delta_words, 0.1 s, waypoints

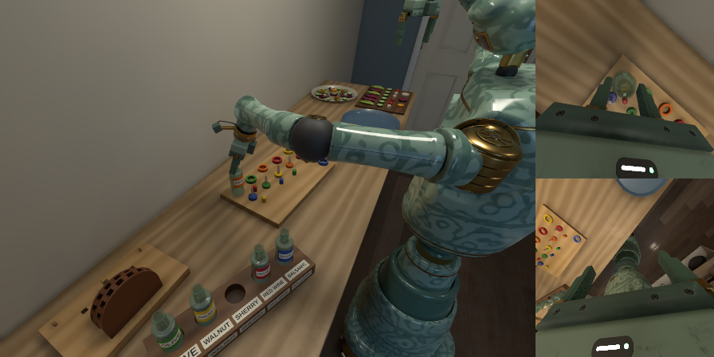R 496 191 1016, 0 100 0, 93 0 36, 110. L -121 509 731, -31 95 5, 15 0 99, 44. Base. Camera 653, -1 61 79, 100 2 0

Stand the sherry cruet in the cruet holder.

R right 1 ccw 1 L down 2 tipaway 0 close 40 B500499500
